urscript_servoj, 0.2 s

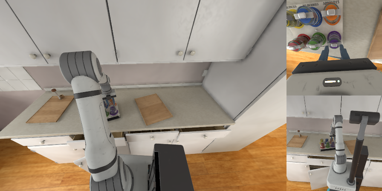R joints 71 28 105 0 48 -4, 230 -487 162, 0 1 -100, -92 -39 0, 36. Torso joints 587. Base. Head -87 41. Camera -72 66 742, 4 -75 -66, -100 -5 0
servoj([1.2335, 0.4866, 1.8299, -0.0033, 0.8323, -0.0629])
rq_move(171)
set_torso([0.587])
set_base([0.000, 0.000, 0.0000])
set_head([-1.5173, 0.7142])

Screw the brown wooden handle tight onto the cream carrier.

servoj([1.2335, 0.4525, 1.8070, -0.0031, 0.8901, -0.0631])
set_base([0.000, 0.000, 0.0001])
